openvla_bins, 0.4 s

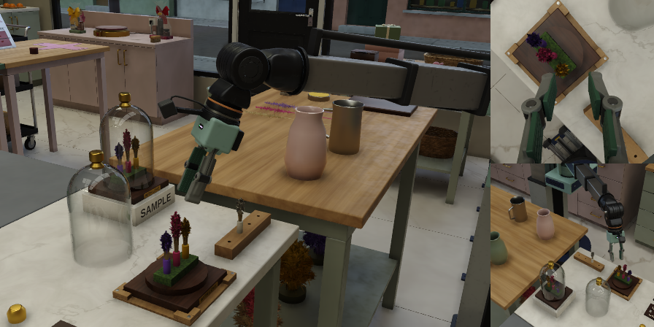R -95 44 896, -39 90 18, -39 -34 86, 34. Base. Camera 490, 3 -94 -35

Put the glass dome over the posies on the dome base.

68 89 138 133 132 118 109 128 128 128
